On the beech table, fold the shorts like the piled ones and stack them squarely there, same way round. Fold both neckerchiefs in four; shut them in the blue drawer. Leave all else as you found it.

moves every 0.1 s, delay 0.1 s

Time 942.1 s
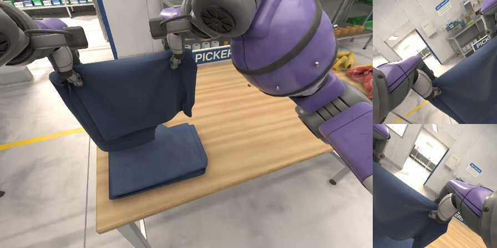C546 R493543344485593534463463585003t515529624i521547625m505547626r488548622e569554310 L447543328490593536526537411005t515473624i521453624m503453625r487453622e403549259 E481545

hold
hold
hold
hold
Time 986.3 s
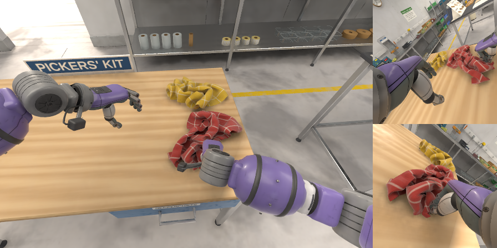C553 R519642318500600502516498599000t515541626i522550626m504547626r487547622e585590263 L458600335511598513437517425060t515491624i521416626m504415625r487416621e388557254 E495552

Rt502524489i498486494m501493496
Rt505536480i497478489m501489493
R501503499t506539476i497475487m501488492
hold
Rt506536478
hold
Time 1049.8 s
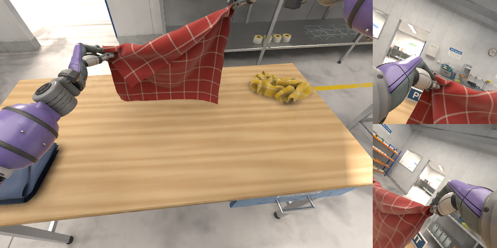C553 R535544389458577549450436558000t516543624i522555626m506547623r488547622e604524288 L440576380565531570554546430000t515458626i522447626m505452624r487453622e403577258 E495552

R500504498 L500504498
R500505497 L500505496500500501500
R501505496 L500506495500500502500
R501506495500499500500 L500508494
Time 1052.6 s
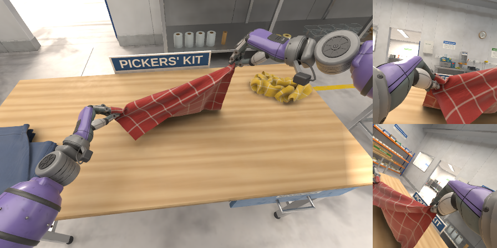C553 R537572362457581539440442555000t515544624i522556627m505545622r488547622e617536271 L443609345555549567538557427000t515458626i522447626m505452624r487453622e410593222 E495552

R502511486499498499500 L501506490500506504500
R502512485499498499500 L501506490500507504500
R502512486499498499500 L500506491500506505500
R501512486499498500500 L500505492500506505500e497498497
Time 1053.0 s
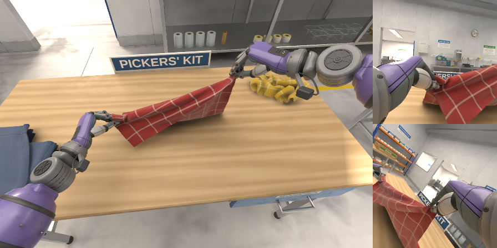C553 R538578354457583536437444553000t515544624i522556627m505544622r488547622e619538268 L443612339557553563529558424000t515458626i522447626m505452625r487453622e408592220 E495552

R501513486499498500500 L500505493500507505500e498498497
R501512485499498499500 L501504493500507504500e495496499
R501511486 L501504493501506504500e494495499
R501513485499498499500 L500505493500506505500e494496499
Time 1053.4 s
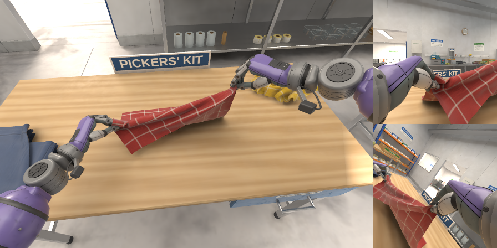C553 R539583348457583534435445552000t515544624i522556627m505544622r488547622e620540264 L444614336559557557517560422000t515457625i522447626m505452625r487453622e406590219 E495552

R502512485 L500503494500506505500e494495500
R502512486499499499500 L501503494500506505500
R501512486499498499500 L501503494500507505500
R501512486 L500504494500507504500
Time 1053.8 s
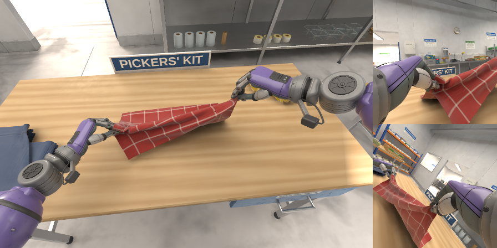C553 R539588342457584533433446552000t515544624i522556627m505544622r488547622e622541260 L444616333560561552506561421000t515457625i522447626m505452625r487453622e404588219 E495552

R502512485499499499500 L500503495500506504500
R502512485499499499500 L500503495500506505500
R501512485500498499500 L500502494500507505500
R501513486500498499500 L501503494500507505500
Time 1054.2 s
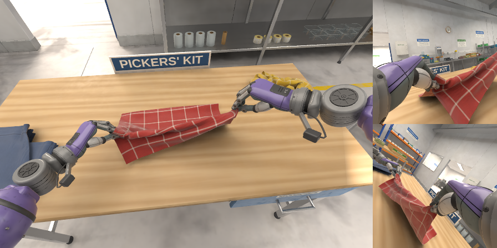C553 R540593336458585531431448551000t515544624i522556627m505544622r488547622e623542257 L444618331560565547495561421000t515457625i522447626m505452625r487453622e401586219 E495552

R501513486499498499500 L501503494501506505500
R501513486 L501504494501506505500
R501513486499499499500 L500504494500506504500
R501513487 L500503494500507504500
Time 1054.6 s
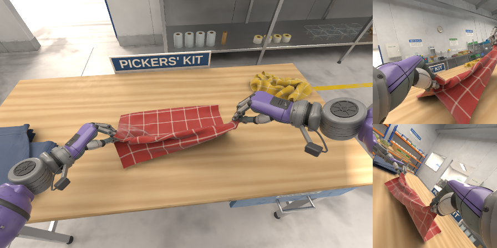C553 R540599330458586529430449550000t515544624i522556627m505544622r488547622e623543254 L444619328559569541483561423000t514457625i522447626m505451625r487453622e399584220 E495552

R501513487 L501503494500507505500
R501514486e501510488 L501504493500506505500
R501513486e500511488 L501504493500506504500
R501514486e500511488 L501505492500507504500
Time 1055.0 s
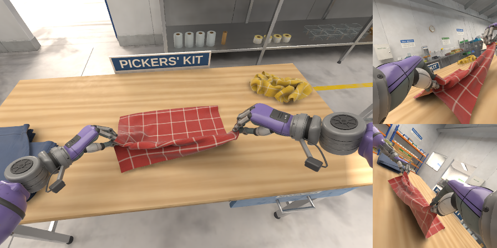C553 R541604324459586529429450549000t515544624i522556627m505544622r488547622e624546250 L445621325558573536472560425000t514456625i522447626m504451625r487453622e397582221 E495552

R501514487e500511488 L501505492500506505500
R501515487e499512488 L501506491500505506500
R500514487e499511487 L501505491501504506500
R500514487e498512486 L502506490502502506500
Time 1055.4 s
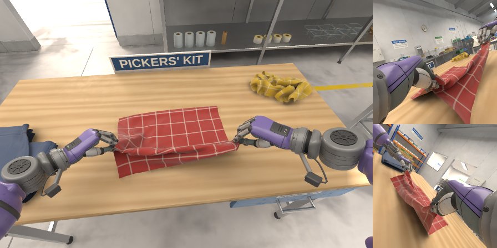C553 R541609319459587528429450549000t515544624i522556627m505544622r488547622e624550244 L445623321557576532463558427000t514456625i522447626m504451625r487453622e395580221 E495552

R501514487e497513485 L502508489502501507500
R501513488e497512486 L502507489502500507500
R500512489 L502507490502500507500
R500512489 L502507490502500506500
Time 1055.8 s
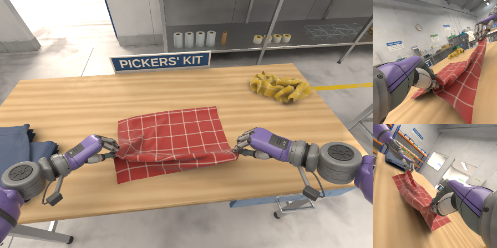C553 R541616313459586529429450549000t515544624i522556627m505544622r488547622e623556239 L445627317549581532454555430000t514456625i522447626m504451625r487453622e394579218 E495552

R500511490 L502506490502500505500
R501511491 L501506490502499505500
R501510492 L501506491502499505500
R500509492 L501506492502500505500
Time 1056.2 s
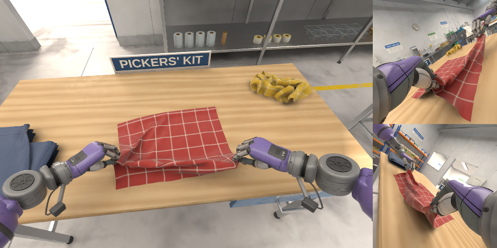C553 R542621309459586529429450549000t515544624i522556627m505544622r488547622e622559234 L446629313542584535450553432000t514456625i522447626m504451625r487453622e393577215 E495552

R500508493 L501505493501500504500
R500508494 L501505493501500504500
R500507495 L501504494501500504500
R500506495 L502504494501500503500
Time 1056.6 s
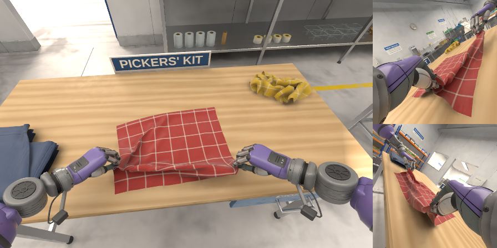C553 R542625306459587528429450549000t515544624i522556627m505544622r488547622e621562231 L446632310536586537447552432000t514455625i522447626m504451625r487453622e393576213 E495552

R500505496 L501504495501500502500
R500505496 L501504496501500502500
R500504497 L500502497501500502500
L500501498
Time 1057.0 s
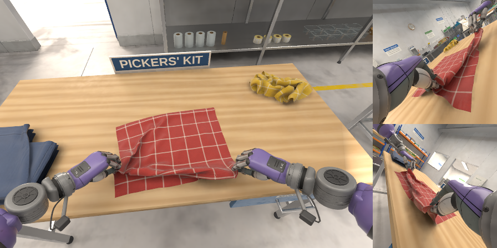C553 R542627304459586529429450549000t515544624i522556627m505544622r488547622e620564229 L447633308533586538445551433000t514455625i522447626m504451625r487453622e393576211 E495552

R500501499
hold
hold
Lt507458476i495528485m501512493
Lt504473487i497517492m500503497r500493501
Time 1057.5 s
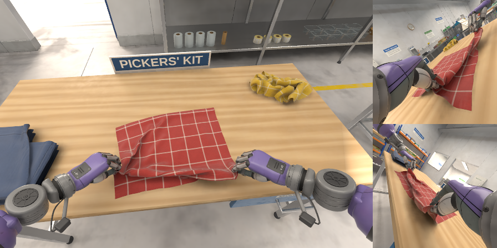C553 R542628304459587529429450549000t515544624i522556627m505544622r488547622e619564228 L446634307532586539445550434000t514455625i522447626m504451625r487453622e393575211 E495552

Lt502504498i499494500m500485501r499483501
Lt502521500i498481499m500471502r499477501
Lt501529500i497478499m500475501r500478499
Lt500527500i498480498m501486498r501487499
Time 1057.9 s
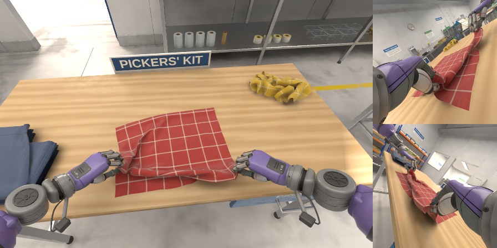C553 R542628304459587528429450549000t515544624i522556627m505544622r488547622e619564228 L446634307532586539445550434016t516465624i522436626m503431627r486433623e393575211 E495552

Lt499513500i499491500m501497499r501493499
Lt500504500i499498500m500500499
hold
Lt500499500i500501500
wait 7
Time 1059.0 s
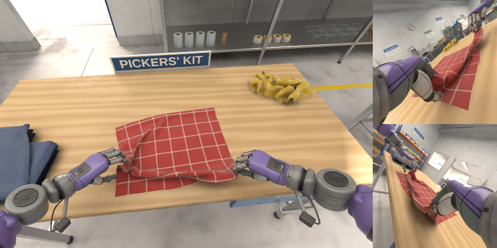C553 R542628304459587528429450549000t515544624i522556627m505544622r488547622e619564228 L446634307532586539445550434044t515483624i521424625m504424625r487423622e393575211 E495552

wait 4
Le492492506
Le489488510
Le490488510
hold
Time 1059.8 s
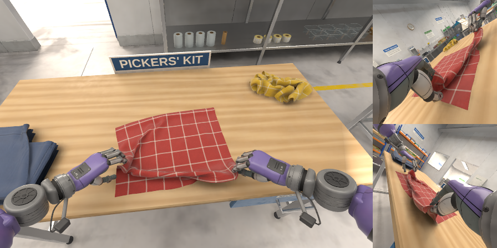C553 R542627303459587528429450549000t515544624i522556627m505544622r488547622e620564228 L447633307532586539445550434044t515483624i521424625m504424625r487423622e390573213 E495552

Le494492507
L499500499
L494500497499500501500
L490499494498500501500
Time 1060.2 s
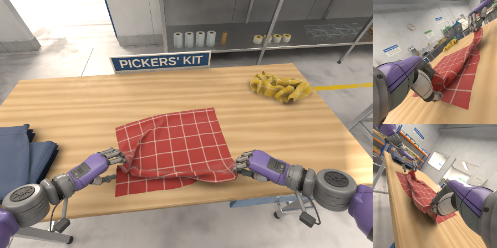C553 R542627304459587528429450549000t515544624i522556627m505544622r488547622e619564228 L446634307532587539445550433044t515483624i521424625m504424625r487423622e388570215 E495552

L486498492498500502500
L484498490497500502500
L484497489497500503500
L486496490496499503500
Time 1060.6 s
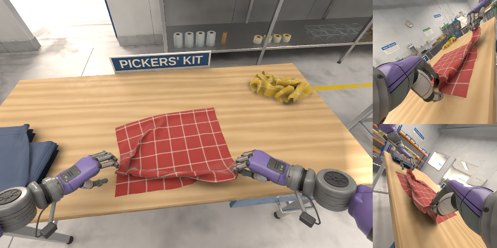C553 R542627304459586528429450549000t515544624i522556627m505544622r488547622e619564228 L440633303529589535443546432044t515483624i521424625m504424625r487423622e385565213 E495552

L490494490495498504500
L495492491494498505500
L497491491493498505500
L499490493493497505500
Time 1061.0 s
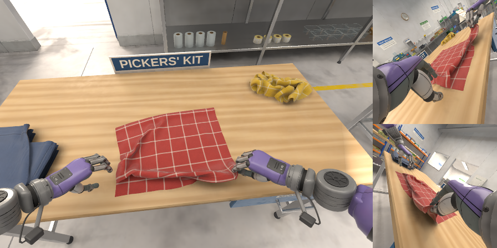C553 R542627304459587528429450549000t515544624i522556627m505544622r488547622e619564228 L436630299523593529442537427044t515483624i521424625m504424625r487423621e381555215 E495552

L501489493493497505500
L499491492494497505500
L499494491493496505500
L502497491493496505500
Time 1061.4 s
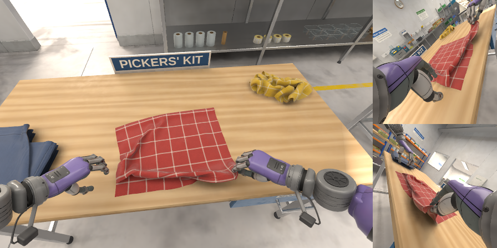C553 R542627304459587528429450549000t515544624i522556627m505544622r488547622e619564228 L436627296516596522444527422044t515483624i521424625m504424625r487423621e377541222 E495552

L505499493493497505500
L509500494492497504500
L513500495492497504500
L515500496493497504500
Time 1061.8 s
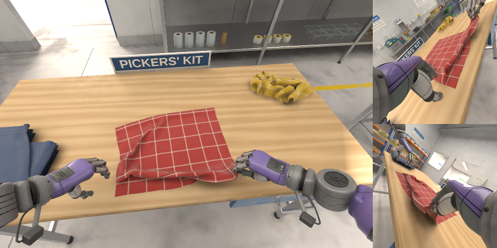C553 R542627304459587528429450549000t515544624i522556627m505544622r488547622e619564228 L437626293508599513447515417044t515483624i521424625m504424625r487423621e376539224 E495552

L515500498494497504500
L513500499495497503500
L510500499497498502500
L507500499498499502500
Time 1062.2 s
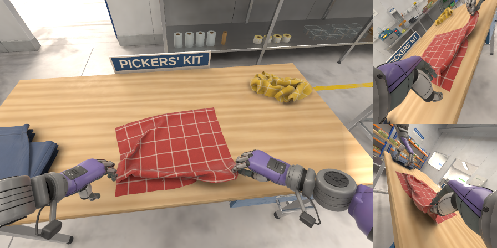C553 R542627304459587528429450549000t515544624i522556627m505544622r488547622e619564228 L443626291502600503450503413044t515483624i521424625m504424625r487423621e377544227 E495552

hold
L501500500499500500500
hold
hold
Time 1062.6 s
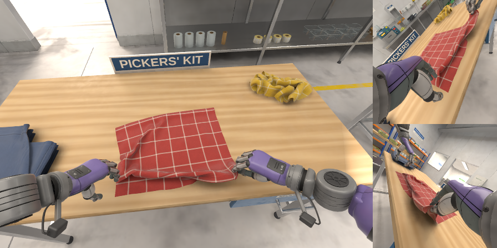C553 R542627304459587528429450549000t515544624i522556627m505544622r488547622e619564228 L445626291500600501451501413044t515483624i521424625m504424625r487423621e378546229 E495552

L501500501501503500500
L503500502501506500500
L504502502500510500500
L504504502500512500500
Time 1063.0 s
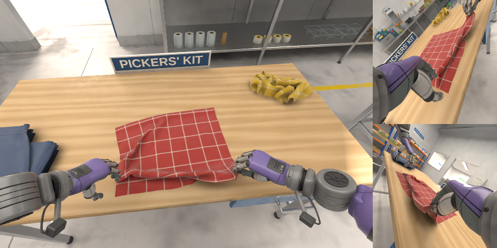C553 R542627304459587528429450549000t515544624i522556627m505544622r488547622e619564228 L445626291501600502446502416044t515483624i521424625m504424625r487423621e378546229 E495552

L503506502500514500500
L504507501500514500500
L504509502500514499500
L504512502500514500500
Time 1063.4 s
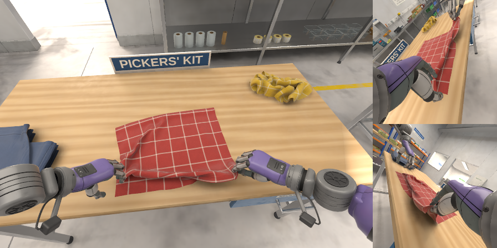C553 R542627304459587528429450549000t515544624i522556627m505544622r488547622e619564228 L447629292501600502430502429044t515483624i521424625m504424625r487423621e378547231 E495552

L503514502500513500500
L503517501500512500500
L502520501500508500500
L501521500500505500500e504508511
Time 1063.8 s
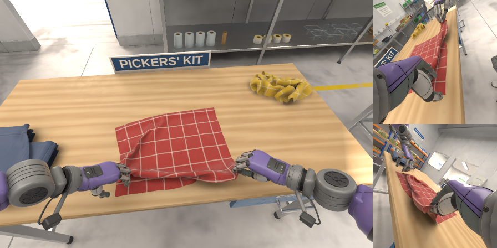C553 R542627304459587528429450549000t515544624i522556627m505544622r488547622e619564228 L449635292502600501418502443044t515483624i521424625m504424625r487423621e380550236 E495552

L500514499
hold
hold
hold
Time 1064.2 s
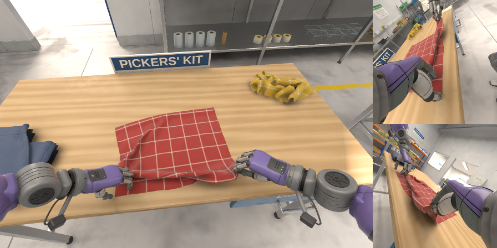C553 R542627303459587528429450549000t515544624i522556627m505544622r488547622e620564228 L449640292502600501417502445044t515483624i521424625m504424625r487423621e381551239 E495552

L500500500
L500501500
L500503500
L500503500
L500503500
L500503500
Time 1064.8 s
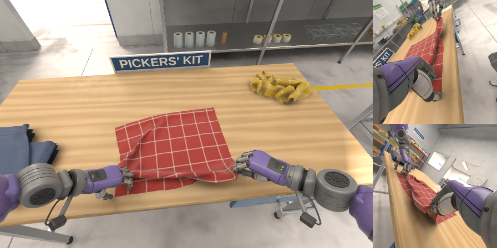C553 R542627303459587528429450549000t515544624i522556627m505544622r488547622e620564228 L449641292502600501417502445044t515483624i521424625m504424625r487423621e381552239 E495552

L500504500
L500504500
L500504500
hold
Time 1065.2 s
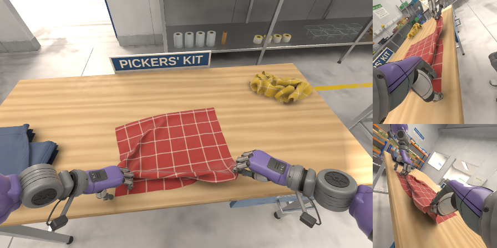C553 R542627303459587528429450549000t515544624i522556627m505544622r488547622e620564228 L449641292502600501417502445044t515483624i521424625m504424625r487423621e381553239 E495552

L500503500
hold
L500502500
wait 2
Lt500495500i500505500m500505500r500505500
hold
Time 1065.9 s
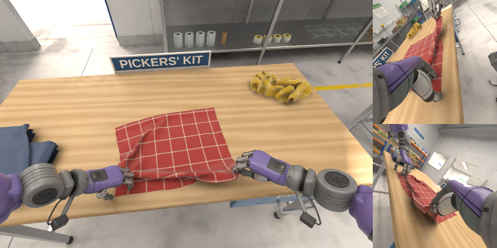C553 R542627303459587528429450549000t515544624i522556627m505544622r488547622e620564228 L449641292501600501417501445044t515483624i521424625m504424625r487423622e381553239 E495552

Li500505500r500505500
Lt500495500i500505500m500504500r500505500
Li500505500m500504500r500505500
Lt500495500i500505500m500504500r500505500
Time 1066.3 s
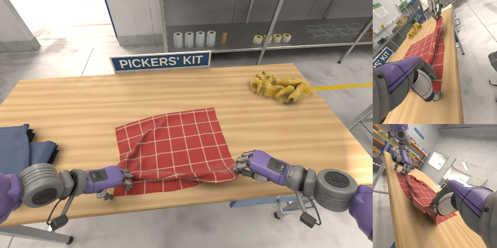C553 R542627303459587528429450549000t515544624i522556627m505544622r488547622e620564228 L449641292501600501417501445037t515482624i521431625m504430625r487430622e381553239 E495552

Lt500494500i500505500m500504500r500505500
Lt500493500i500505500m500504500r500505500
Li500505500m500504500r500505500
Lt500492500i500505500m500504501r500505500
